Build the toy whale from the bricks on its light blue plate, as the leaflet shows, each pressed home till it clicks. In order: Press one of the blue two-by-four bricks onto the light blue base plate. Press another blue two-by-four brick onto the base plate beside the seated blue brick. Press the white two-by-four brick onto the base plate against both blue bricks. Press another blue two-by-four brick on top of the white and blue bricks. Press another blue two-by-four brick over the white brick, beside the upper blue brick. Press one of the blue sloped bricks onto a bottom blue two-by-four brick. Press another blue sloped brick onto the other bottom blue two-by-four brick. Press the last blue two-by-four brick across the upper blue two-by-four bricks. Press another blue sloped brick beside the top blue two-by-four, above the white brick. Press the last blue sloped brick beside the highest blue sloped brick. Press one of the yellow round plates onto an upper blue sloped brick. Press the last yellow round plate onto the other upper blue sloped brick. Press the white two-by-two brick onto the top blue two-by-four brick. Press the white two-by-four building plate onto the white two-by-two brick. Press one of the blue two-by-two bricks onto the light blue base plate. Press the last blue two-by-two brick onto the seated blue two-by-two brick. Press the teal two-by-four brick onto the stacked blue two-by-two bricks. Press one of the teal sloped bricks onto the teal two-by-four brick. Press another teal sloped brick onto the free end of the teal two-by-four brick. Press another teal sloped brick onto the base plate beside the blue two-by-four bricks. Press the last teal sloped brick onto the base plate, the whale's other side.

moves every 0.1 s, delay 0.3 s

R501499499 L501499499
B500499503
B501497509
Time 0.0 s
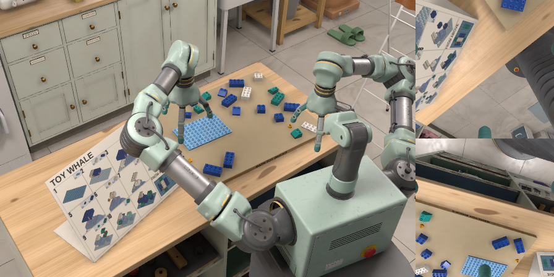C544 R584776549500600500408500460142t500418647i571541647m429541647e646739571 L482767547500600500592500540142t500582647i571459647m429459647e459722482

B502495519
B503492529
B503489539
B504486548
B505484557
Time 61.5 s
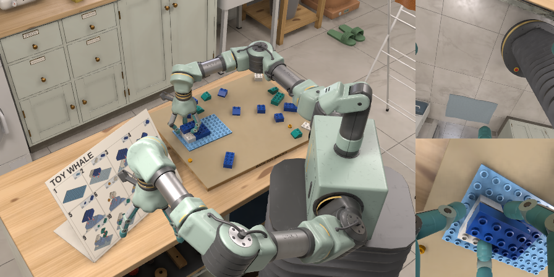C544 R478831610501600501584499554049t500468646i528516646m472516646e545762627 L466767451500600500509500600142t500582647i571459647m429459647e513723399

R501498499
R501497499
R501496499
R501494499
R502488499500500501500
R502480500499500503500
R505476503496500506500
R510480507494500509500
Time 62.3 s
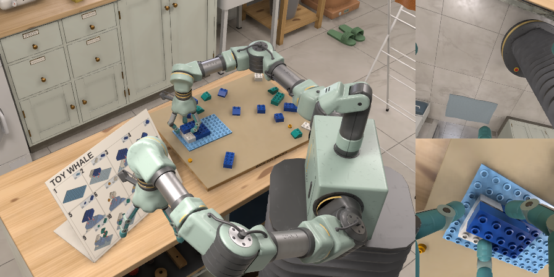C544 R478829610501600501584499554049t500468646i529516646m472516646e545761627 L466767451500600500509500600142t500582647i571459647m429459647e513723399

R512487508494500510500
hold
R504496501498500503500
hold
hold
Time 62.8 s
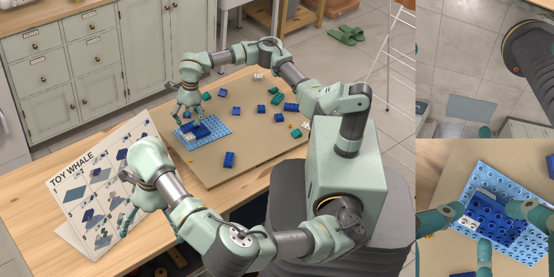C544 R480822613490599494584512554049t500468646i529516646m472516646e556760632 L467767451500600500509500600142t500582647i571459647m429459647e513723399

hold
hold
hold
R502499499
hold
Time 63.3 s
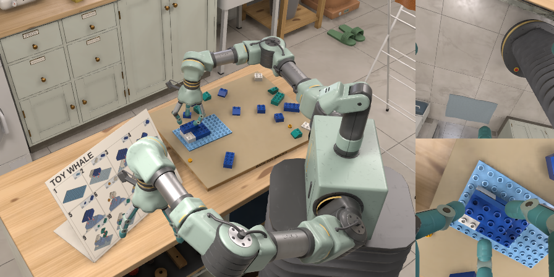C544 R480822613489599494583512554050t500468646i529516646m472516646e556761632 L466768451500600500509500600142t500582647i571459647m429459647e513723399

hold
R501499499
hold
hold
R501499499500508500500t500508500i493496500m507497500
R501500499500515500500t500511500i490495500m510495500
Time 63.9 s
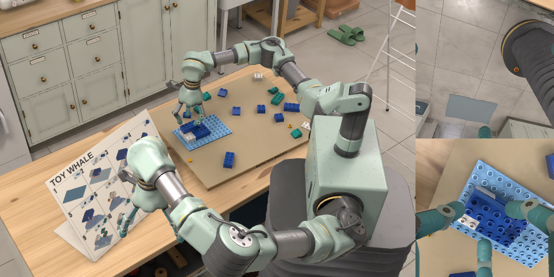C544 R480822613489599494583512554050t500468646i529516646m472516646e556761632 L466767451500600500509500600142t500582647i571459647m429459647e513723399

R501501499500520500500t500511500i490495500m510494500
R501501499500521500500t500511500i490494500m510494500
R501501498500521500500t500502499i497498499m503498499
R501501498500521500500t500511495i486491493m514492493
R501501498500521500500t500504500i496498500m504498500
R501500499500521500500t500501502i499500502m501500502
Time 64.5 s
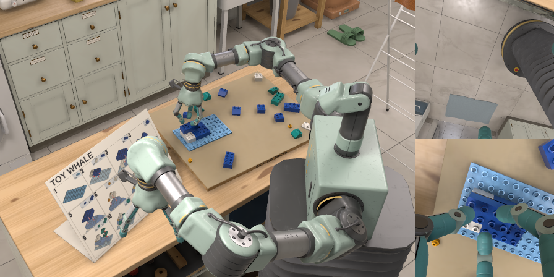C544 R480823613488599496594512533022t500482646i517510647m483510646e556762633 L466767451500600500509500600142t500582647i571459647m429459647e513723399

R501500499500521500500t500496502i503502502m497502502
R501500498500521500500t500510495i486492492m513492492
R501501498500521500500t500501500i501500500m499500500
R501502498500520500500t500506497i493496496m507496496
R501503499500514500500t500505497i493496496m507496496
